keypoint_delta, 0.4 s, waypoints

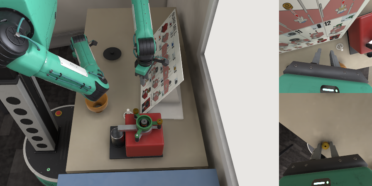R -306 1133 1037, 0 100 0, 83 0 -55, 28. L 27 965 815, -1 100 -1, -43 -1 -90, 30. Base. Camera 1887, 0 79 61, 100 0 0

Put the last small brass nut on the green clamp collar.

R500493500513501493487501510 L500500500500500500500500500 B500500500
